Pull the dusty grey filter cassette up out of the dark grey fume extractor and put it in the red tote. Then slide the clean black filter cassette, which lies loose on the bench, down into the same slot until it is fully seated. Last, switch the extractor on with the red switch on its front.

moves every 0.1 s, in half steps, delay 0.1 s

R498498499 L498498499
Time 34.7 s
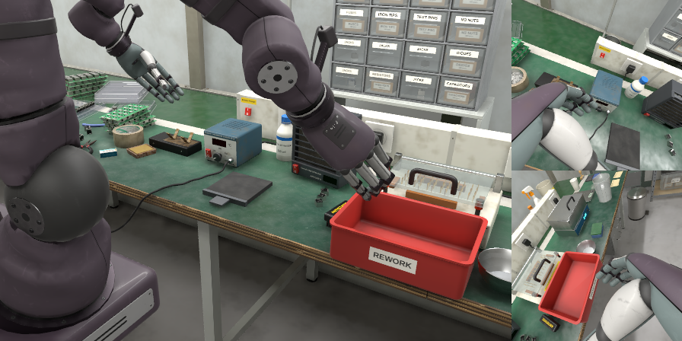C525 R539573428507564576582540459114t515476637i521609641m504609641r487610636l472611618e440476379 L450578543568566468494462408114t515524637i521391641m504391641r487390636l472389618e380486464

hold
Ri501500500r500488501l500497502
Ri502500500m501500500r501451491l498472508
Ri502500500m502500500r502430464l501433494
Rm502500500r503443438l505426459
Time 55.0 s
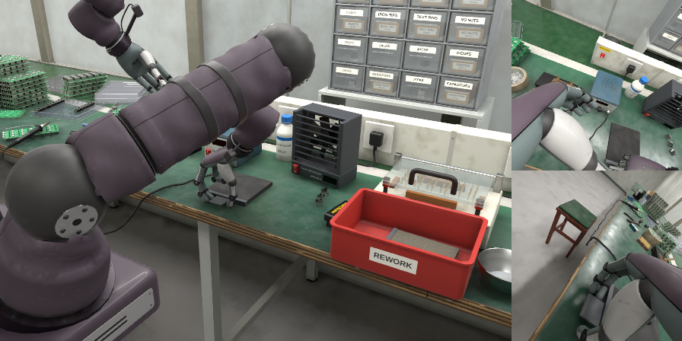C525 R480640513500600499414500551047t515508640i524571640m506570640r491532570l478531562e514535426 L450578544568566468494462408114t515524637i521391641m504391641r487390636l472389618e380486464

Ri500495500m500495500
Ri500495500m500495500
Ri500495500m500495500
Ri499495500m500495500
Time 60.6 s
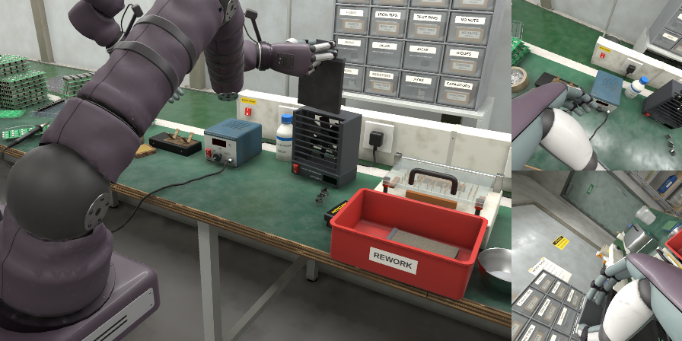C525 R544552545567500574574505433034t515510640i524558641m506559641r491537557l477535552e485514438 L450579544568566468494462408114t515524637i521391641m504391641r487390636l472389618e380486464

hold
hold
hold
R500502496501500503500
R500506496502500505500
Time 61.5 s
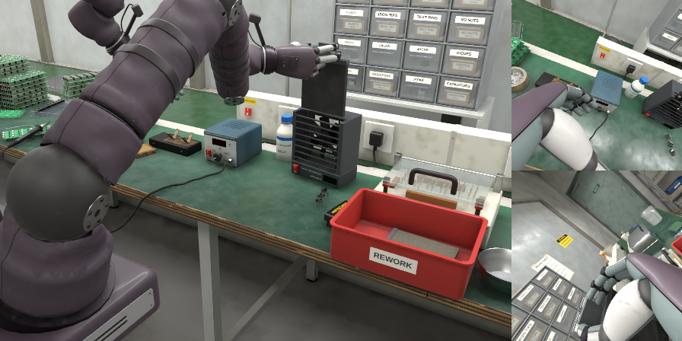C525 R546554546566501575575503434034t515510640i524558641m506559641r491537557l477535552e487516439 L450578544568566468494462408114t515524637i521391641m504391641r487390636l472389618e380486464

R499560497
R499574497
R499584497e510546525
R499590497e511552526
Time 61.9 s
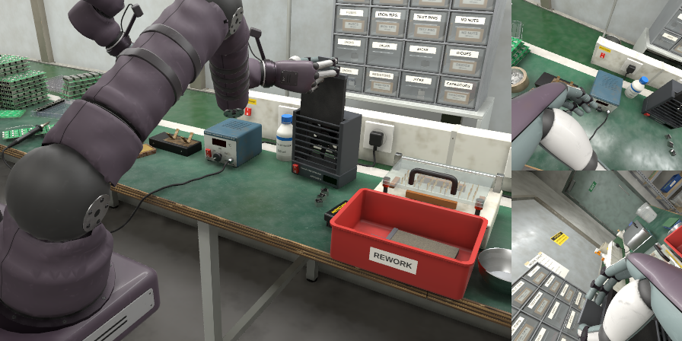C525 R546564546566502575575504434034t515510640i524558641m506559641r491537557l477535552e487520441 L450578544568566468494462408114t515524637i521391641m504391641r487390636l472389618e380486464

R499592497e509556527
R499590497e507558526
R499582497
R499572497
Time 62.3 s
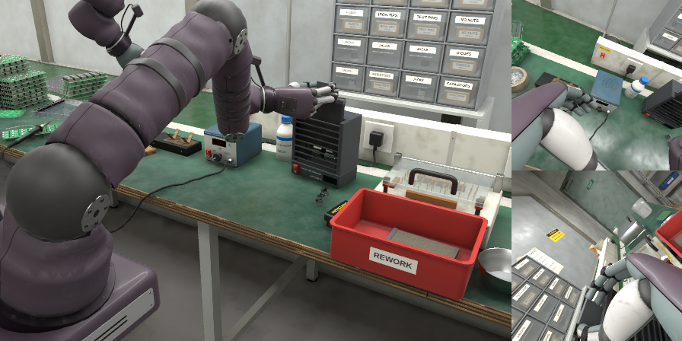C525 R546580546566502575575504434034t515510640i524558641m506559641r491537557l477535552e488529446 L450579544568566468494462408114t515524637i521391641m504391641r487390636l472389618e380486464

R498554499
R499540497
R499524497
R499514497
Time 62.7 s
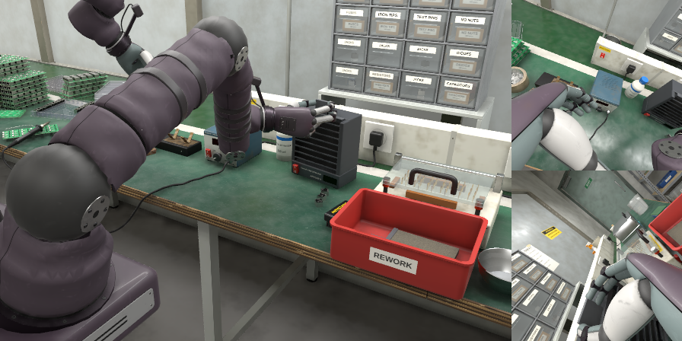C525 R546590546566502575575504434034t515510640i524558641m506559641r491537557l477535552e488535449 L450579544568566468494462408114t515524637i521391641m504391641r487390636l472389618e380486464

hold
hold
R499502497
Lt513489504i501491497m500496500r500499500
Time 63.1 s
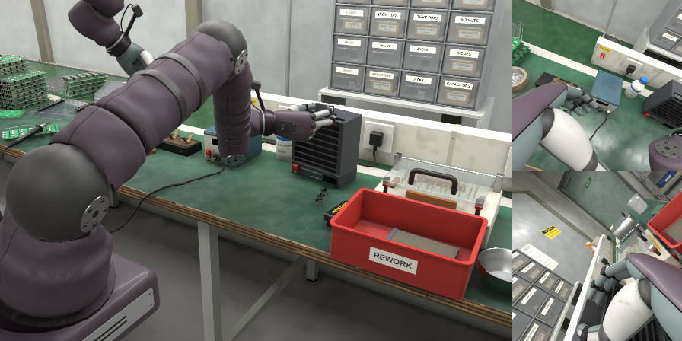C525 R546592546566502575575504434034t515510640i524558641m506559641r491537557l477535552e488537449 L450578544568566468494462408114t515524637i521391641m504391641r487390636l472389618e380486464

Lt552458500i502480493m500483499r499491499l499498499
Lt569421481i504463480m500461493r498474494l496492495
Lt547397456i504469481m500455485r496459482l492483487
R501502498 Lt498403447i504475480m500465482r496470484l490481484
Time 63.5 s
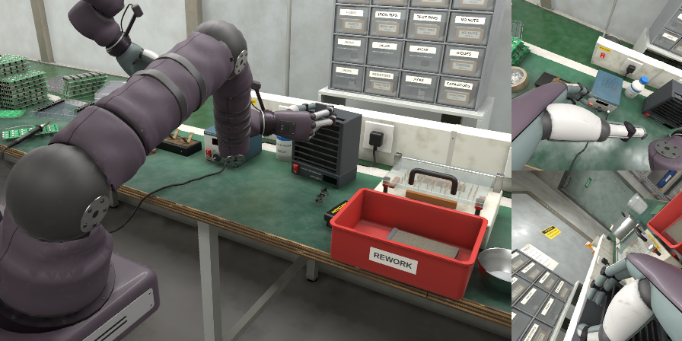C525 R545592546566502575575504434034t515510640i524558641m506559641r491537557l477535552e488537449 L450579544568566468494462408099t570482636i523367631m504368639r486377634l470386616e380486464

Lt476440465m500482486r497483487l491483483
Lt477475487i501493493m500491490r498491492l495490489
Lt487493499r499494494
Rt501524496i498488496m500488494 Lt493497500r500496496
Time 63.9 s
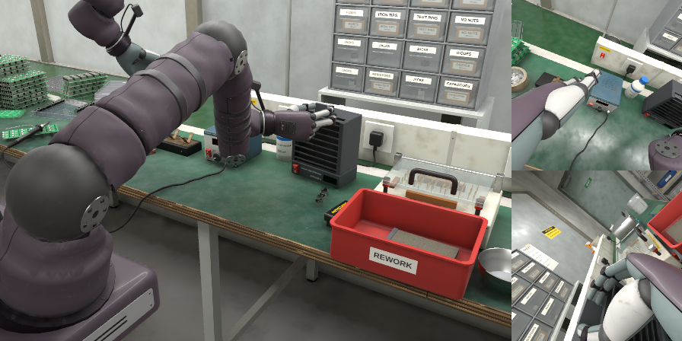C525 R546592546566502575575504434034t515510640i524558641m506559641r491537557l477535552e488537449 L450579544568566468494462408034t566385584i527341611m504331618r482342614l460367601e380486464

Rt500508499i499496498m500496498 Ll499497496
Rt500499500i500501500m500501500 Lt499499499
Rt500497500i500503500m499503500 Lt500499498
Rt500495500i500505500m499505500
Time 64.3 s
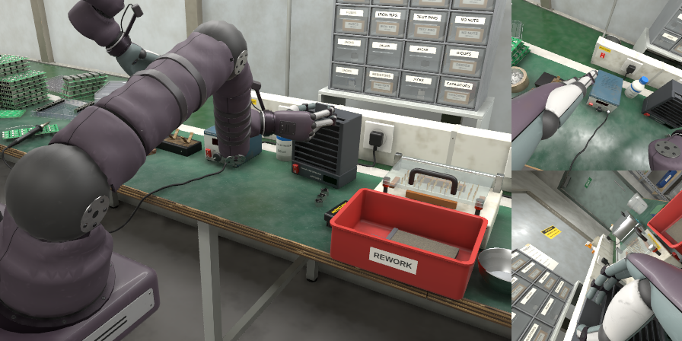C525 R546592546566502575575504434037t516508640i524560641m506561641r491537557l477535552e488537449 L450579544568566468494462408032t561382584i527341610m504330616r482339611l460367601e380486464

Rt499486499i499519499m500516499r500498505l501498504
Rt499491499i500519499m501519499r501496508l501498505
Rt500499500i500513500m501513500r500496508l500498506
R500498496t500506500m500508500r500499506l500499506
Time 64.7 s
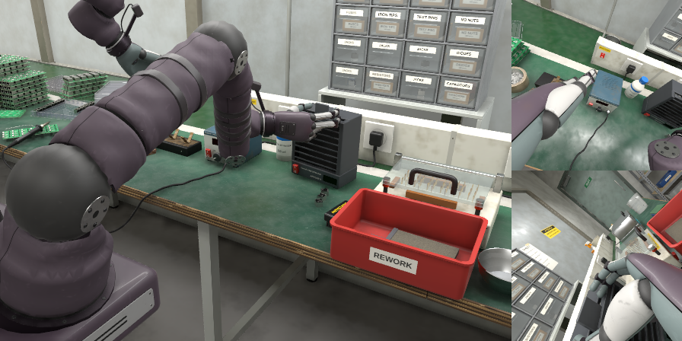C525 R546593546566502575575504434064t515496639i524577640m506574640r491534562l478534556e488537449 L450578544568566468494462408031t561381582i527341610m504330616r482339611l459367601e380486464

R496498491t500506500m500505500r500499505l500499505
R490498484t500503500m500505500
R481496475498498499500l500499501
R472496467494496499500 L501498498
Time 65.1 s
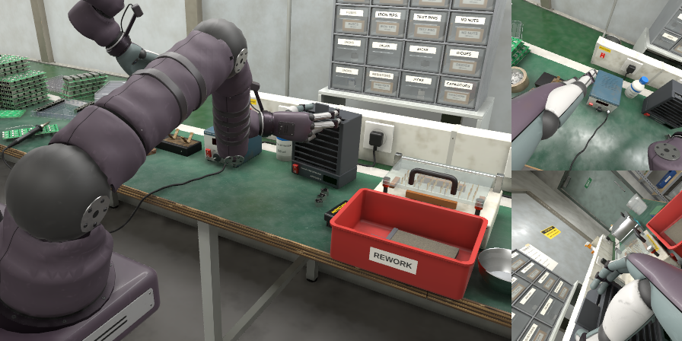C525 R545593544566502575575504434063t515503640i524581641m507582640r491532570l478532562e488536449 L450579544568566468494462408031t561381582i527341610m504330616r482339611l459367601e380486464

R462496460485492494500m500499500e506462479 L510498498504504500500
R456500455473486491500m500498500 L521498499511510501500
R453508456462480487500 L539500502520520501500
R451516459452476484500 L558502505526530502500
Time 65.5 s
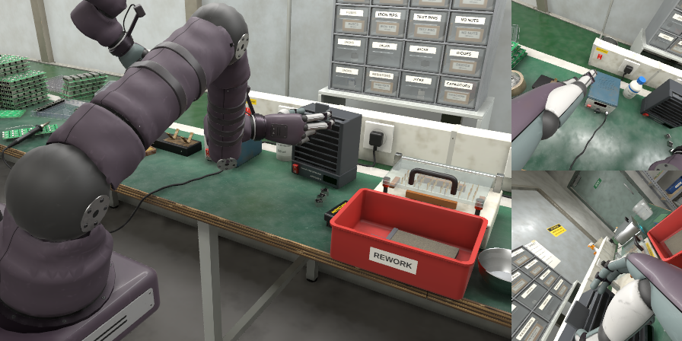C525 R538593538562508578578494438063t515503640i524581641m506582640r491532570l478532562e489530446 L452579544566568468491465407031t561381582i527341610m504330616r482339611l459367601e380486465

R451526468446472483500 L580508507535540502500
R453534474442470481500 L594514510543546504500
R454540481439470482500 L605520511547550504500
R456542484438470481500 L606524512548552502500
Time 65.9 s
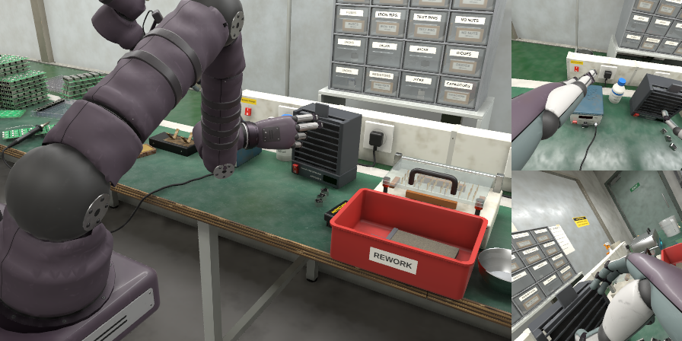C525 R529599533551528581585469458063t515503640i524581641m506581640r491532570l478532562e487522443 L465581546557576468469484406031t561381582i527341610m504330616r482339611l459367601e384490470

R458546490438468481500 L606530512548554502500
R461550493439468480500e463480506 L606532512548554502500
R463552497440468481500e435478516 L605536511550554503500
R464554500440468481500e412480527 L604538513550554503500
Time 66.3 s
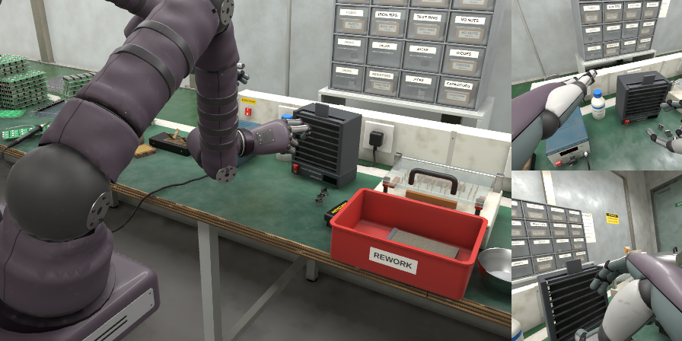C525 R522608531541552575585449489063t515503640i524581641m506581640r491532570l478532562e483518442 L483587548546585474441508420031t561381582i527341610m504330616r482339611l459367601e391498479

R469556504439470482500e399488531 L601540514548552502500
R472556506438470481500e395498534 L600542515548552502500
R479558510438470481500e397510535 L595548517549554501500
R483556511440470481500e404520534 L589550519548552502500
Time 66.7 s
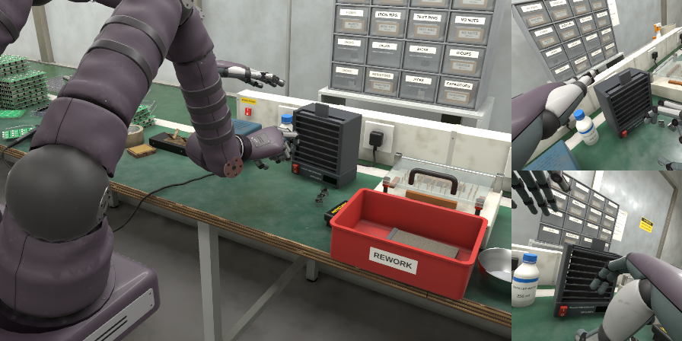C525 R516620532535572559578442524063t515503640i524581641m506581640r491532570l478532562e467515447 L500594552537592486419525448031t561381582i527341610m504330616r482339611l459367601e400510487

R489552512446474483500e414530532 L577550521544548502500
R492546512454478485500e425536529 L565546518538542501500
R495534509465484489500e443532523 L545538517530530499500
R497524505477488493500e462526517 L530526511521522499500
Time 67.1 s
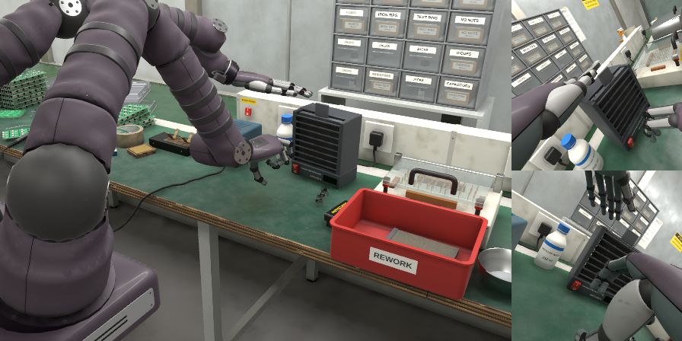C525 R515630533535585540566447553063t515503640i524581641m506581640r491532570l478532562e452519452 L513603556534594499408533480031t561381582i527341610m504330616r482339611l459367601e409526493

R498512504487492495500 L515514506
hold
L501500498
hold
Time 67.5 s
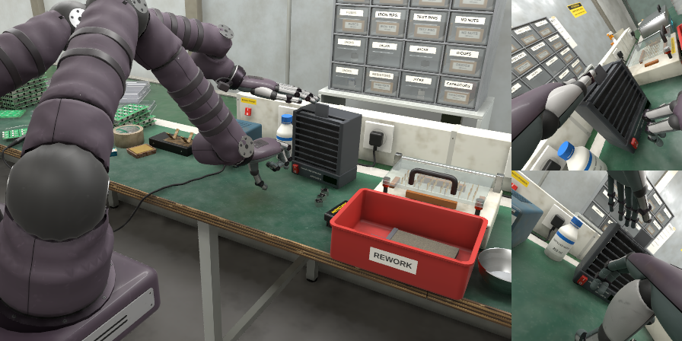C525 R515632533536587535562450560063t515503640i524581641m506581640r491532570l478532562e447522454 L516606558534594503407534489031t561381582i527341610m504330616r482339611l459367601e412533494

hold
R499498497
hold
L497496496
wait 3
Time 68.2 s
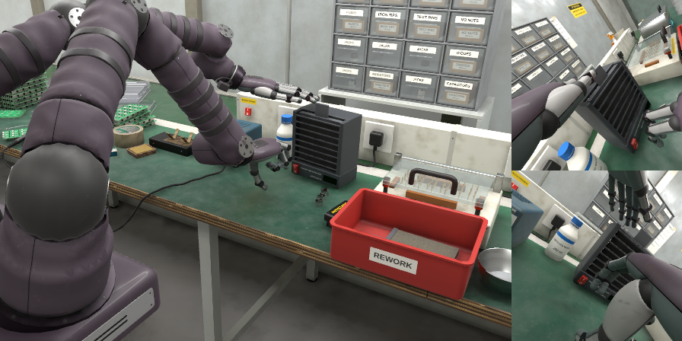C525 R514632533536587535562450560063t515503640i524581641m506581640r491532570l478532562e447522454 L516605557534594503407534489031t561381582i527341610m504330616r482339611l459367601e412533494

Ri500501500 L499498497
Rt519508501i501513500m500505502r500500502
Rt550537494i502540495m500526505r500498519l500499508
Rt562566475i502558484m499553500r496529560l496507535
Rt539584455i502557472m498572480r492594559l485551555
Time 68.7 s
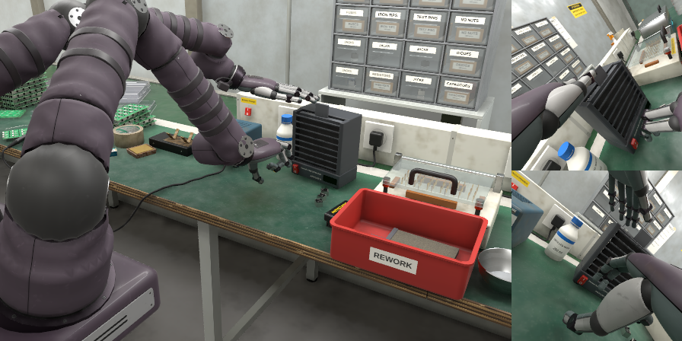C525 R514632533536587535562450560065t555526638i526611639m507600645r491529585l478530569e447522454 L516605557534594503407534489031t561381582i527341610m504330616r482339611l459367601e412533494

Rt498578449i501535476m498552477r492620520l483594531
Rt480547468r495593476l487587497
Rt483518489i500505495m499510491r499529484l496545481
Rt491503502i501497503m500494505r500504496l500513490
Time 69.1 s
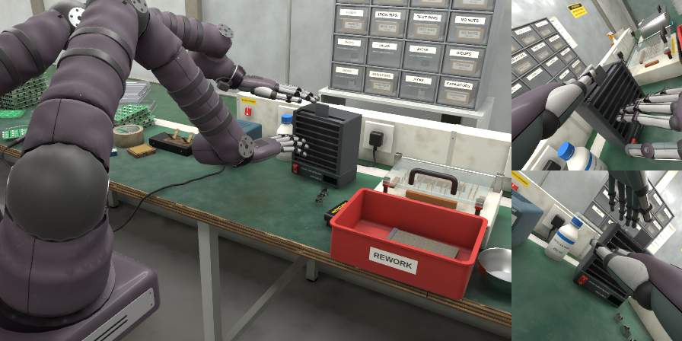C525 R514632533536587535562450560031t568615584i527658612m504664623r482654618l460625607e447522454 L516605557534594503407534489031t561381582i527341610m504330616r482339611l459367601e412533494

Rt493492511i502483516m500436525r502465520l500495503
Rt487484517i503475521m501377498r506403510l506446518
Rt478478516i502472519m501387443r508382459l515404490
Rt478481512m500441427r506422427l517418451
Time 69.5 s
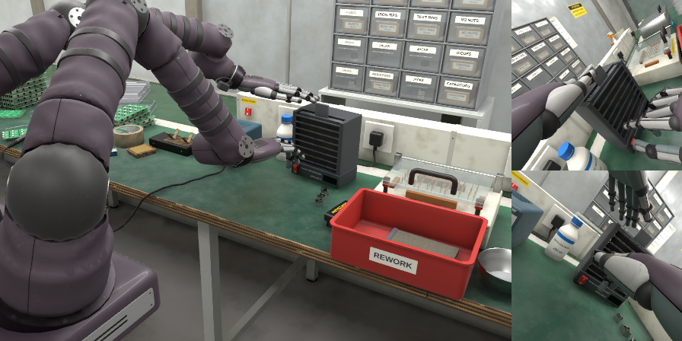C525 R514632533536587535562450560000t554603599i530637630m506561634r487576637l464591619e447522454 L516605557534594503407534489031t561381582i527341610m504330616r482339611l459367601e412533494

Rt485492504i500488506r502479440l510462443
Rt494498499i499492504l504495470
Rt499498499m500501493r500502492l501501492
R500500500l501501494 L499500497
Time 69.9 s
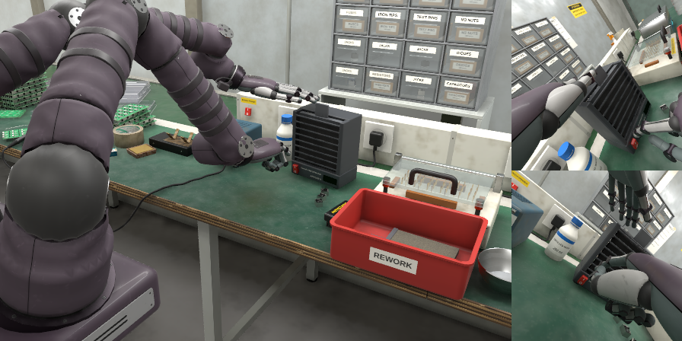C525 R514632533536587535562450560000t535591605i530619639m506530572r491529563l478529561e447522454 L516605557534594503407534489031t561381582i527341610m504330616r482339611l459367601e412533494

R502510501t500498501e491518509 L499506497
R503524504t499499500e482534518 L499516497
R505540507 L498528499
R510548512 L496538500
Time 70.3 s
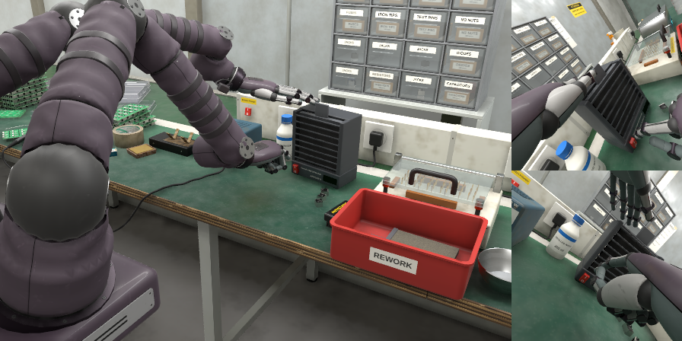C525 R515635534536587535562450560000t535589605i529618640m506531567r491529561l479530556e446524455 L516607557534594503407534489031t561381582i527341610m504330616r482339611l459367601e412533494

R516546517500502500500 L496542500
R519534521 L496540498m500500501
R519518519 L495538497i500501500m500501502
R518506518 L495536497500500504500i499502502m500503504r499502503
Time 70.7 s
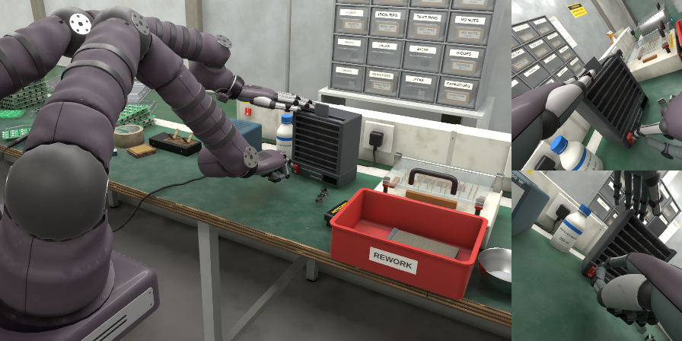C525 R517642537536587534563450560000t534589605i529618640m506531567r491529561l479530556e446532459 L515612558536593504408536489035t561381582i528338607m504325612r482336608l459367601e411536496

R515498514 Li499504505
R511490513 Lm499507509r499505506
R509484509i501503499 Li499505506r499507508
R506482505 Li499506507m499509511r499508509
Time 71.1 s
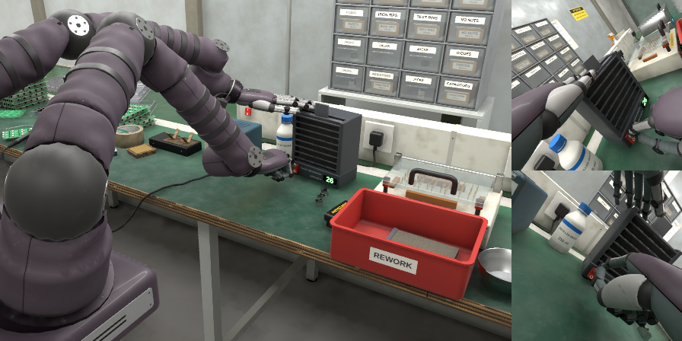C525 R519642539536587534563450560000t534589605i529615641m506531567r491529561l479530556e448535460 L515614558538592506408539489037t561381582i528336604m504324609r482334605l459367601e410538498

R504480502i501506498 Li499507508m500511512
R500480500 L494522495m500511512r499508509
Ri501508497 Lr499508509
Ri500501500 Li499506508m500510512r499508509
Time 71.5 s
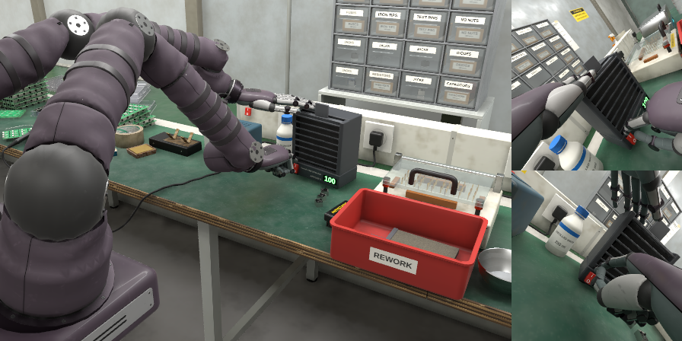C525 R520639540536587534563450560000t534589605i530619640m506531567r491529561l479530556e448533459 L516613558539592506409540490035t561381582i527338605m504326611r482336607l459367601e410538498

R499496497i500499500 Lm500511512r499509510
Ri500498501 Li499508509m500512513
Li499508510m499513514r499510511
Li499509510m500513514r499510511
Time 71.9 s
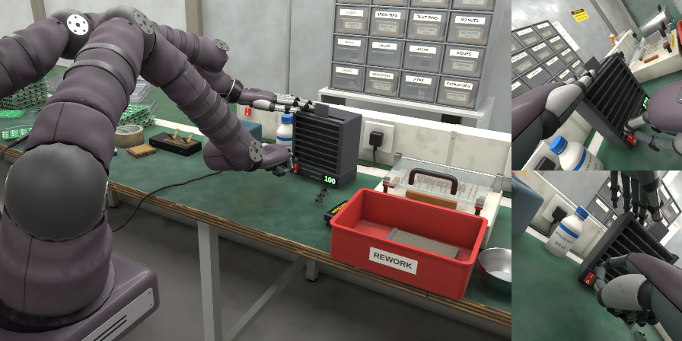C525 R520639539536587534563450560000t534589605i530618640m506531567r491529561l479530556e448532459 L516613558539592506409540490034t561381582i527338607m504327613r482337609l459367601e409538498

Li499508509m500514514r499510511
Li499507507m500514514
L491528495i499508508m500514514r499510510
Li499509509
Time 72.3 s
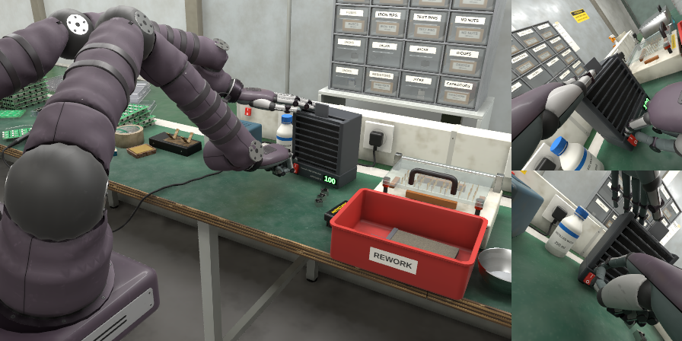C525 R520639539536587534563450560000t534589605i530618640m506531567r491529561l479530556e448532459 L516613558540592506409540490033t561381582i527340609m504328614r482338610l459367601e409537498

R497498496 L491526495m500514514
R491496491 L491520495
R482492477 L492508494m500514514
R471486456 L494488495
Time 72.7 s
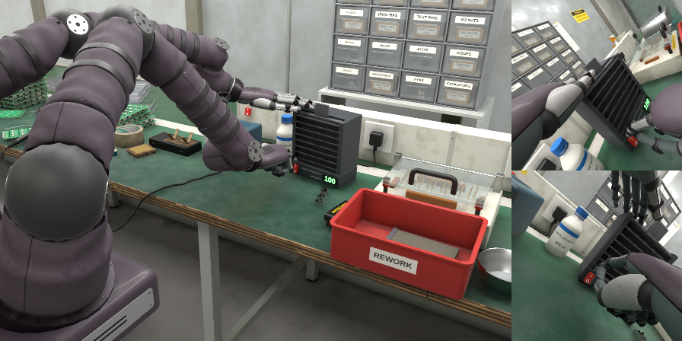C525 R519639539536587534563450560000t534589605i530618640m506531567r491529561l479530556e448532459 L516612558540592506409540490031t561381582i527341610m504329616r482340612l459367601e409537498

R460476432 L490470493
R452462406 L480452490m500511511r499506506
R449452389 L462442483i500502502r500504504
R451448380 L439434473i501495496m501504504r501496497
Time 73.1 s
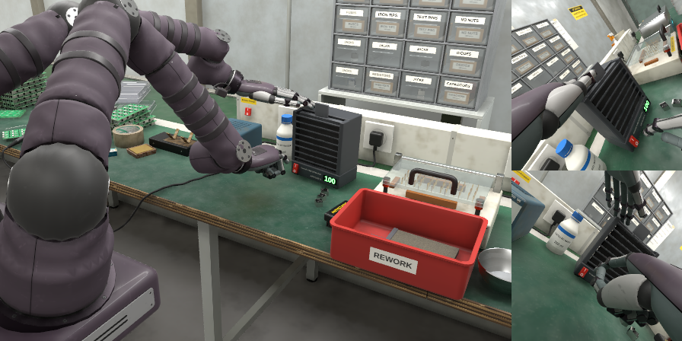C525 R513635527536587535563450560000t534589605i530618640m506531567r491529561l479530556e443524455 L514607557536593505407536489023t561381582i526348617m504339627r481347620l459367601e410533496

R456452389 L415436465i501493493m500494494r501492492e431404485
R466462413 L392442460m500491491r501493492
R476476441 L382448455m500490490
R488486467 L383452456i500499499m500494493
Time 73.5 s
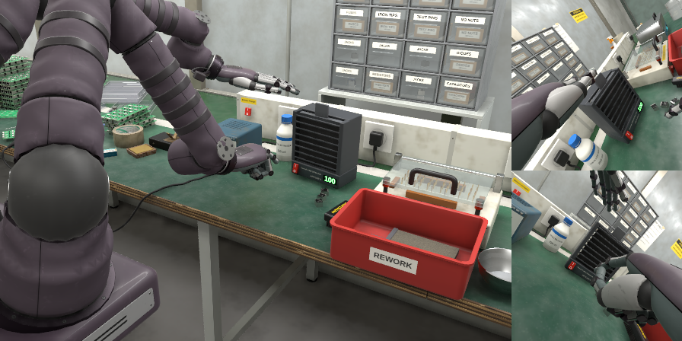C525 R505627510536587535563450560000t534589605i530618640m506531567r491529561l479530556e438512447 L500597552534594505407535489029t561381582i527341611m504334621r482340612l459367601e399517493

L396458458
L420468468
L447478475
L473488486
